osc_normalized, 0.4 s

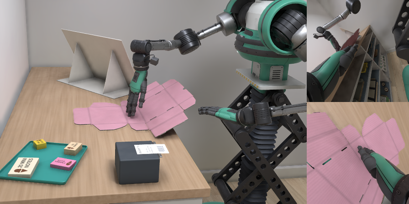R 460 21 927, -60 -28 -75, 69 28 -66, 30, tips 56 104 74, 27 143 97, 6 153 102, -18 145 97, -39 119 90. L 230 223 873, 23 -38 -90, -45 78 -44, 30, tips 56 -103 75, 27 -144 97, 5 -153 102, -18 -145 97, -40 -122 85. Base. Camera 652 1472 1403, -13 -94 -31, -99 12 5

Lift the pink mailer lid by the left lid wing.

[-0.113, -0.201, 0.152, 0.220, -0.274, 0.308, 0.37, 0.000, 0.000, 0.000, 0.000, 0.000, 0.000, -0.015, -0.003, 0.010, 0.000, 0.000, 0.000, 0.000, 0.016, -0.016, 0.170, 0.231, 0.172, 0.043, 0.027, 0.096, 0.38, 0.000, 0.000, 0.000, 0.000, 0.000, 0.000, 0.000, 0.000, 0.000, 0.000, 0.000, 0.000, 0.000, 0.000, 0.000, 0.000, 0.000, 0.000]
